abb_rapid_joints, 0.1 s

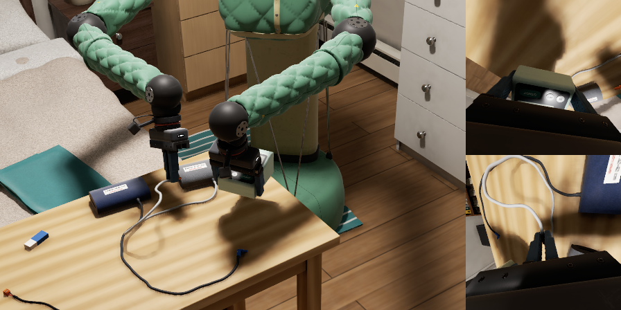R joints 78 24 -78 76 -116 73 -91, 1011 -48 891, 39 13 -91, -54 -77 -34, 8. L joints 83 14 -79 45 84 -102 19, 1020 124 895, -21 2 -98, -20 -98 3, 96. Torso joints 613. Camera 2390 512 1931, -80 -23 -55, -24 97 -5
T_ROB_R: MoveAbsJ [77.9,24.4,-77.7,76.1,-115.8,73.2,-90.8], vmax, fine, tool0;
T_ROB_R: g_MoveTo 7.6;
T_ROB_L: MoveAbsJ [83.0,14.4,-78.9,45.4,83.7,-102.2,19.2], vmax, fine, tool0;
T_ROB_L: g_MoveTo 96.3;
Set_torso [612.9];

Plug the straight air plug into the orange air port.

T_ROB_R: MoveAbsJ [76.3,27.2,-77.4,82.8,-123.9,70.4,-76.1], vmax, fine, tool0;
T_ROB_R: g_MoveTo 0.0;
T_ROB_L: MoveAbsJ [83.0,14.1,-78.9,44.9,83.8,-102.4,19.0], vmax, fine, tool0;
T_ROB_L: g_MoveTo 86.2;
